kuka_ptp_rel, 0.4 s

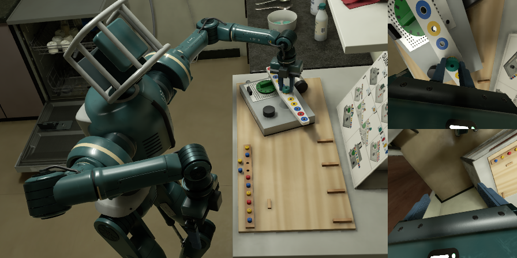R joints -17 131 33 109 -50 86 -144, 382 -292 338, 0 0 -100, 0 100 0, 110. L joints 44 86 -44 95 -93 91 94, 386 518 133, 0 0 -100, 100 -7 0, 28. Torso joints 445. Base. Camera 709 -885 1236, -35 66 -66, 92 36 -13

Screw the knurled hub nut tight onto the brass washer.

R: PTP_REL {A1 -0.14, A2 -0.16, A3 -0.17, A4 0.28, A5 -0.25, A6 -0.33, A7 0.08}
L: PTP_REL {A1 2.31, A2 -0.19, A3 -2.77, A4 0.18, A5 -0.35, A6 -0.11, A7 -50.24}
L: GRIP(20.5)
SET_torso({t1 2.5})
